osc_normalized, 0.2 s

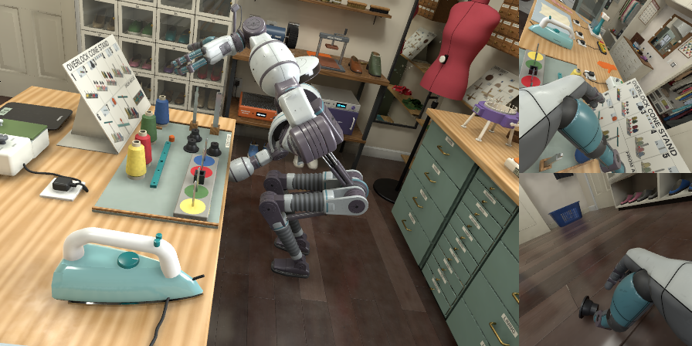R 774 -292 66, 53 56 -64, 71 -70 -1, 30, tips 21 23 153, 22 93 155, 9 54 93. L 604 434 1163, 89 -13 -43, -4 -97 22, 119, tips 21 14 152, 30 -130 154, 6 -130 154. Base. Camera 241 1680 1523, 3 -86 -51, -98 -13 18

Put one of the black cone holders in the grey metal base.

[0.041, 0.047, -0.069, 0.000, 0.000, -0.014, 0.54, -0.001, 0.027, -0.003, 0.000, -0.016, -0.003, 0.000, 0.000, 0.000, 0.000, 0.000, 0.000, 0.000, 0.000, 0.000, -1.00, 0.000, 0.000, 0.000, 0.000, 0.000, 0.000, 0.000, 0.000, 0.000, 0.000, 0.000, 0.000]
